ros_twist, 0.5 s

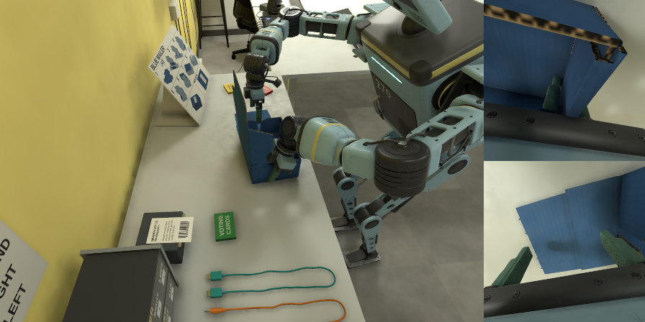R 532 -219 844, 0 1 -100, 0 100 1, 110. L 556 120 818, 33 -2 -94, 2 100 -1, 14. Base. Camera 748 733 1527, -11 -70 -70, -98 18 -3

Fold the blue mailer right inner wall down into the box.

right_twist: {linear: {x: 0.008, y: -0.022, z: -0.063}, angular: {x: 0.02, y: -0.01, z: 0.00}}
right_gripper: {position: 0.110}
left_twist: {linear: {x: 0.000, y: 0.000, z: 0.000}, angular: {x: 0.00, y: 0.00, z: 0.00}}
left_gripper: {position: 0.014}
cmd_vel: {linear: {x: 0.000, y: 0.000}, angular: {z: 0.000}}
